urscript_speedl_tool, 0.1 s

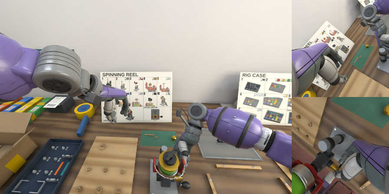R 118 431 176, -26 20 -95, -24 94 26, 12, tips 17 28 124, 16 66 124, 7 44 65, -10 42 58. L -93 274 284, 0 100 0, -54 0 -84, 33, tips 15 -23 124, 24 -71 125, 6 -71 125, -10 -40 66. Base. Head 3 34. Camera 514, 0 56 83, 100 0 0

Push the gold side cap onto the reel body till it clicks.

speedl(in_tool([-0.084, -0.101, -0.130, -0.50, -0.36, -0.25]), a=5) # right
rq_move(214) # right
set_thumb([0.000, 0.000, 0.000]) # right
set_index([0.000, 0.000, 0.000]) # right
set_middle([0.000, -0.005, 0.029]) # right
set_ring([0.000, 0.000, 0.016]) # right
speedl(in_tool([0.051, -0.095, 0.058, 0.04, 0.13, 0.00]), a=5) # left
rq_move(167) # left
set_thumb([0.000, 0.000, 0.000]) # left
set_index([0.000, 0.000, 0.000]) # left
set_middle([0.000, 0.000, 0.000]) # left
set_ring([0.000, 0.000, 0.000]) # left
set_base([0.000, 0.000, 0.00])
set_head([0.00, 0.00])
